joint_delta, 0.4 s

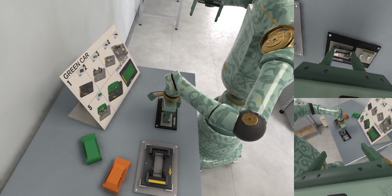R joints 63 42 -36 141 -115 86 -19, 330 -41 334, 12 81 -57, 99 -14 1, 110. L joints 42 68 -53 113 98 -100 -100, 395 361 35, 2 0 -100, 17 -99 0, 50. Torso joints 358. Base. Camera 390 909 746, 12 -65 -75, -97 -25 6

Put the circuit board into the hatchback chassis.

R500500500501500500500500 L517511503516526479515490
